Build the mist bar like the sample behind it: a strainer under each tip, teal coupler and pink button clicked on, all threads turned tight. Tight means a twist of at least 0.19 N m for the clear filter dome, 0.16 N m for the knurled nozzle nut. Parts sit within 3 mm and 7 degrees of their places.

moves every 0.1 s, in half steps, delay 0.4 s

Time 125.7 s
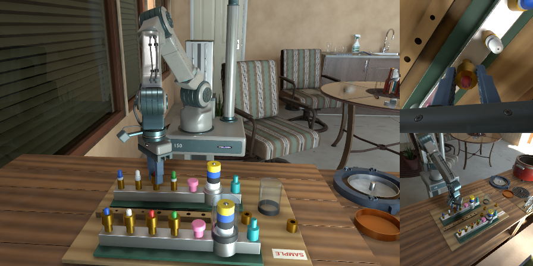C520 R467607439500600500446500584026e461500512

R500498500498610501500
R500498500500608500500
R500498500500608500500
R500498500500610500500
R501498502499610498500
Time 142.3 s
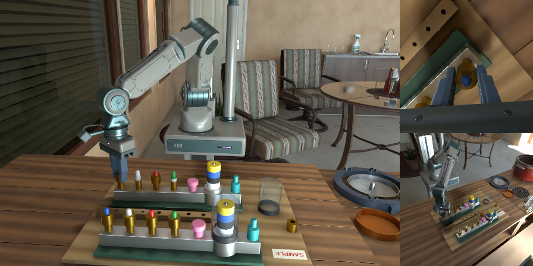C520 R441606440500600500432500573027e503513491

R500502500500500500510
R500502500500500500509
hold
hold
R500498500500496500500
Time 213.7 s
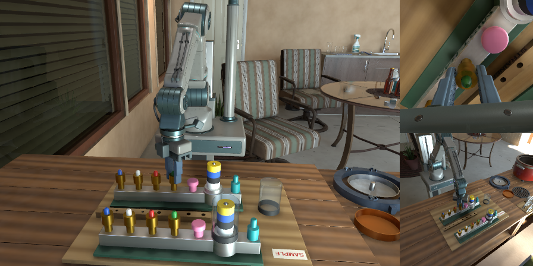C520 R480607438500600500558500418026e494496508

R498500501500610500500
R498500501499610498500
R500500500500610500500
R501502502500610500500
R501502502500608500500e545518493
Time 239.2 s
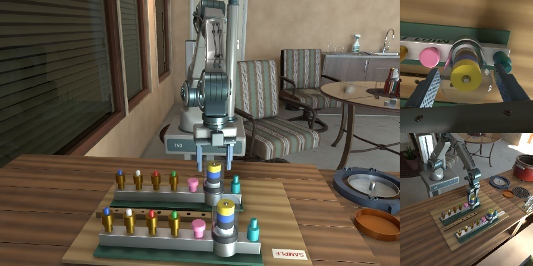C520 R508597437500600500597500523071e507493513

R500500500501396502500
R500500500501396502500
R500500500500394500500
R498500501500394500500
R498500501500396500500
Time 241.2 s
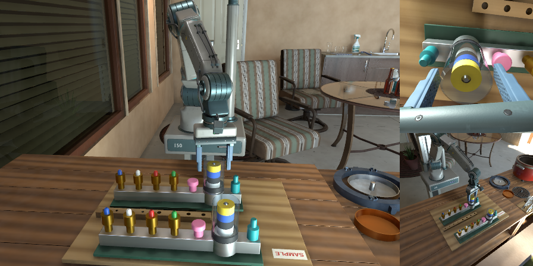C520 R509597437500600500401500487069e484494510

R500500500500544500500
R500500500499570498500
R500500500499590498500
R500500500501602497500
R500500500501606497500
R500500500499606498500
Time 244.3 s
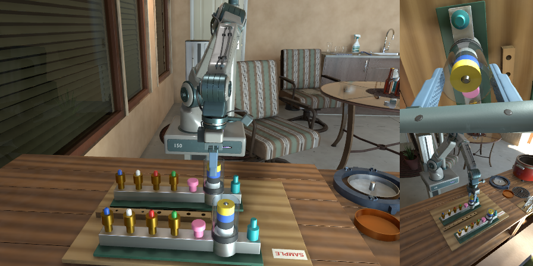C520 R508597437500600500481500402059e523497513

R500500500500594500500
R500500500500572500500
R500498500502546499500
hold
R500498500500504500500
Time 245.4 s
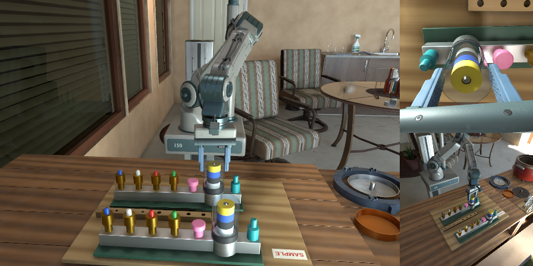C520 R508597437500600500400500498059e536504513

hold
R500500500500494500500
R500500500500472500500
R498500501500444500500
R498500501500418500500
R498500501500402500500
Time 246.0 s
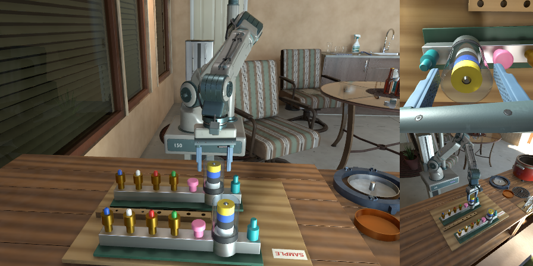C520 R508597437500600500400500498071e536504513

R500500500500396500500
R500498500500396500500
R500498500500396500500
R500500500500394500500e471488500
R500500500500394500500
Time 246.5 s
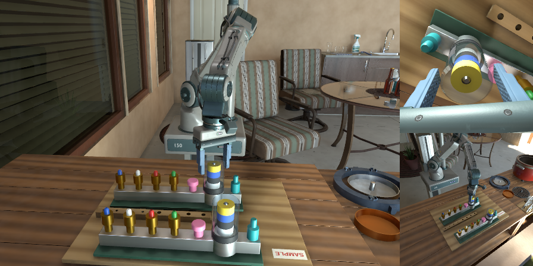C520 R508597437500600500417500444071e530500513

R500500500500394500500
R498500501500396500500
R500500500500396500500
R500500500500394500500
R500500500500394500500
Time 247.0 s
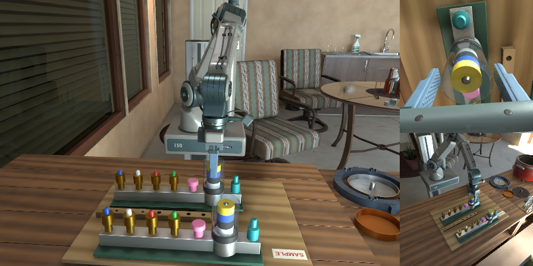C520 R509598437500600500502500400071e521496513

R500498500498396501500
R500500500498396501500
R500500500500394500500
R500500500501394502500
R500500500501396502500e480498500
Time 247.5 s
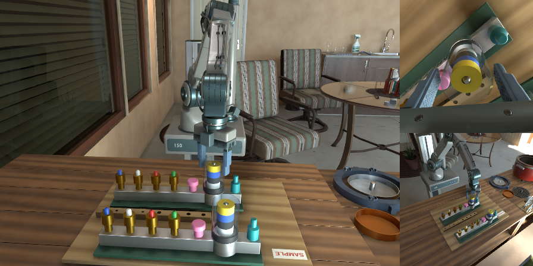C520 R508598437500600500585500447071e513494513

R501500502500396500500
R500500500500394500500
R498500501500394500500
R500500500500396500500
R500500500501396502500
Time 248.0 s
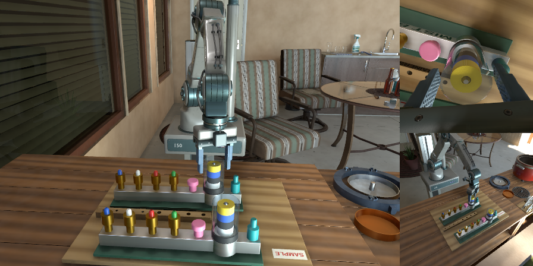C520 R509598437500600500591500541071e505493513

R500500500499394503500
R500500500500394500500
R501500502500396500500
R500500500500396500500
R500500500500394500500
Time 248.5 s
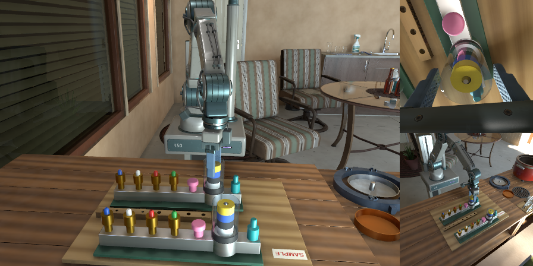C520 R509598437500600500516500599071e498493512

R498500501500394500500e479502498
R498500501500396500500
R500500500500400500500
R499500498500416500500
R500500500500440500500
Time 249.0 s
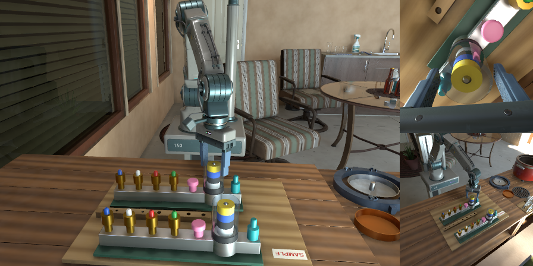C520 R509598437500600500426500567071e490494511

R501498502498468501500
hold
hold
R502500499502500499485
hold
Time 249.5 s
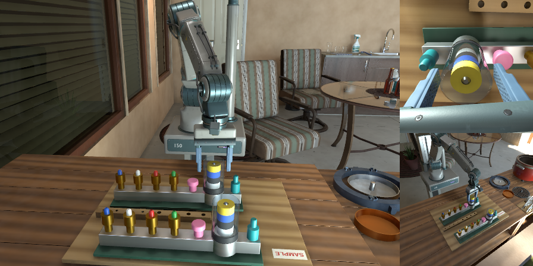C520 R509598437500600500401500489071e484495510

R500500500
hold
R500500500500506500500
R500500500500530500500
R500500500500556500500
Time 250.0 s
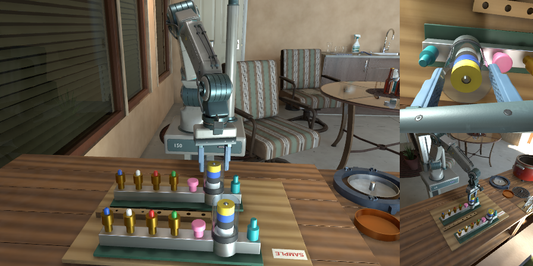C520 R509598437500600500401500487059e484495510

R500500500500580500500
R500502500500596500500
R500502500499604498500
R500502500499606498500
R500502500499604498500
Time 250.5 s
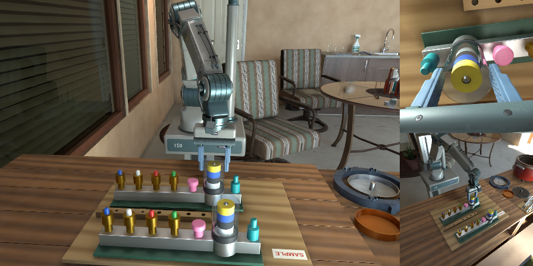C520 R509598437500600500401500516060e486494510

R500502500499604498500
R500502500499604498500
R500502500499604498500
R498502501499606498500
R498502501497606499500
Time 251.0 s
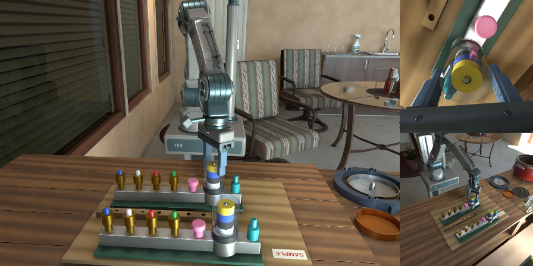C520 R509598437499600500457499590060e493493511

R498502501497604499500e532498507
R499502503497604499500
R499500503498604501500
R499500503500606500500
R499500503500606500500
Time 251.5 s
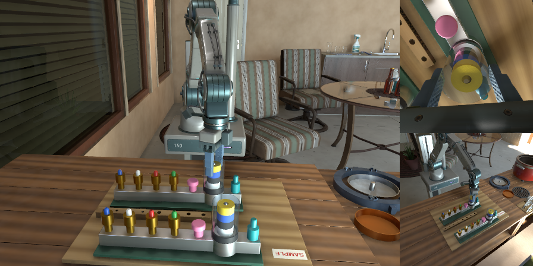C520 R509598437500600501551499586060e500493512

R499500503500604500500
R499500503500604500500
R499500503500604500500
R499500503500604500500
R499500503499604498500
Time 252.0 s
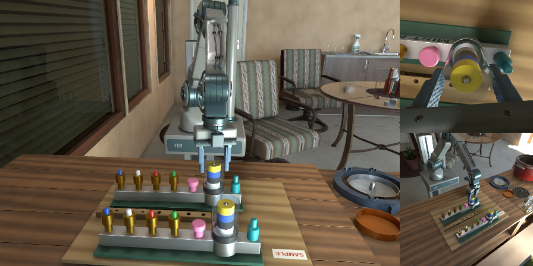C520 R509598437500600500600500505059e508494513

R499500503499606498500e535508504
R499500503499606498500
R501500502499604498500
R501500502499604498500
R501500502500604500500
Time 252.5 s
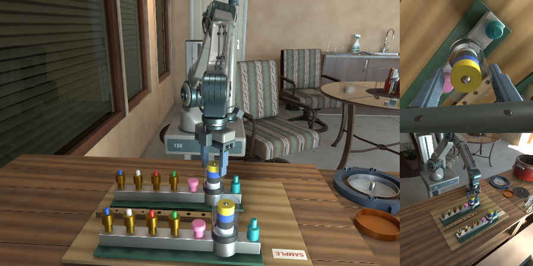C520 R508598437500600500560500420059e515495513

R500500500500604500500
R500500500500604500500
R500500500500604500500
R500500500500604500500
R500500500500602500500e539522500
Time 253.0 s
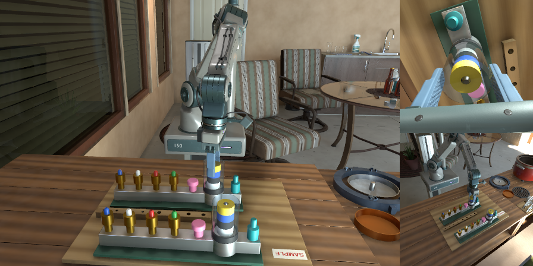C520 R508598437500600500458500409060e525499513

R500500500500584500500
R500500500500562500500
R500500500500536500500
R500500500500514500500
hold
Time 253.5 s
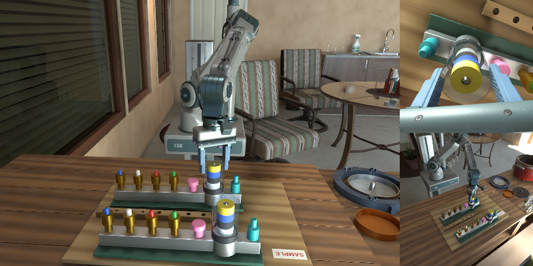C520 R508598437500600500404500471060e533502513

hold
R500500500500504500514
hold
hold
hold
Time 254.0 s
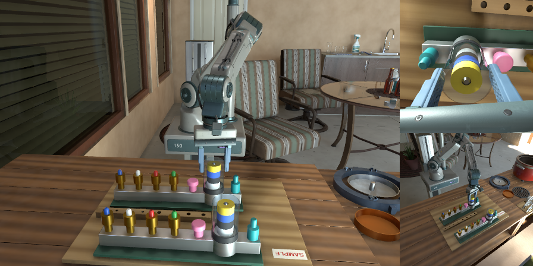C520 R508598437500600500400500491059e536504513

R498486501
R498462501
R495444504500482500500
R487440510500450500500
R478448514500424500500
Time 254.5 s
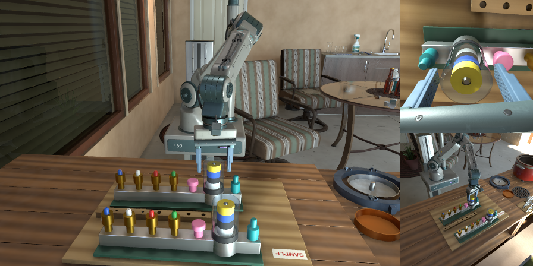C520 R508598437500600500400500493073e536504513

R473462517500410500500
R473472519500404500500
R473474519500404500500
R473474517500404500500
R473474517501402502500
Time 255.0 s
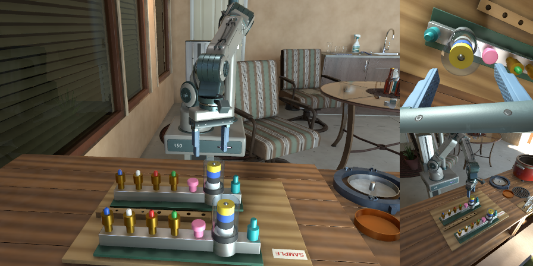C520 R505584439500600500412500453073e530497518

R473474519501402502500
R473474519500402500500
R473474519500404500500e468482521
R473474517500404500500
R475474518501402502500
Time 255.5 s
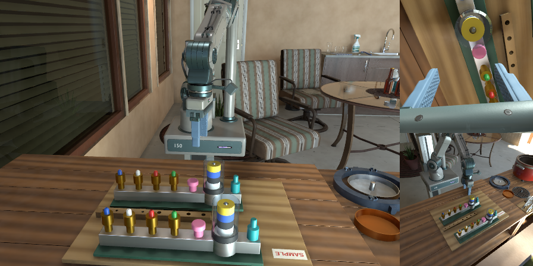C520 R498577444500600500483500401073e517488524

R473474519501402502500
R473474519500406500500
R474476516500410500500
R480480514500424500500
R487486510501448502500
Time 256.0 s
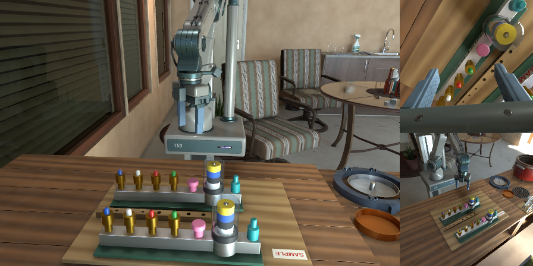C520 R491570449500600500568500427073e507483531

R494492505501472502500
R498498501500488500500
hold
hold
hold
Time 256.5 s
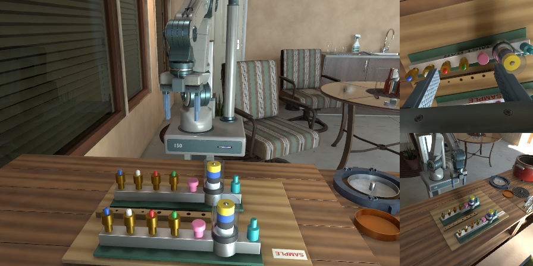C520 R486565453500600500599500484073e501481536

hold
hold
hold
hold
hold
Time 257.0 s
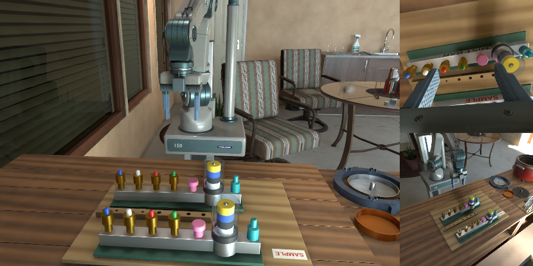C520 R486565453500600500599500487073e501480536

hold
hold
hold
hold
hold
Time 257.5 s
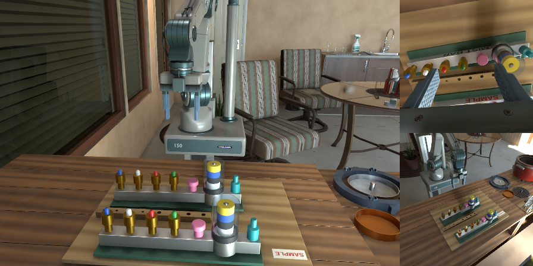C520 R486565453500600500599500487073e501480536

done
